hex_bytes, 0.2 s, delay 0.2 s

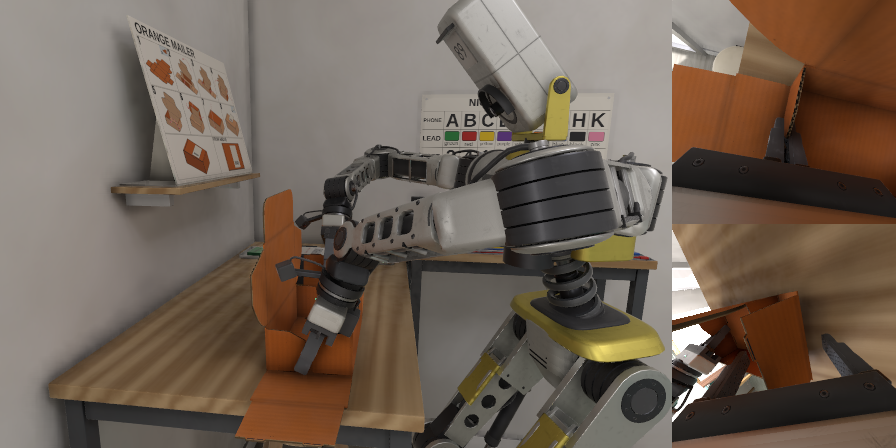R -7 270 849, -7 83 -55, 11 56 82, 100. L -47 328 595, -39 92 5, 13 0 99, 3. Base. Camera 349, 0 18 98, 100 -1 0

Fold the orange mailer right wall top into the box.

800800800800800800162800800800800800800FFF800800800
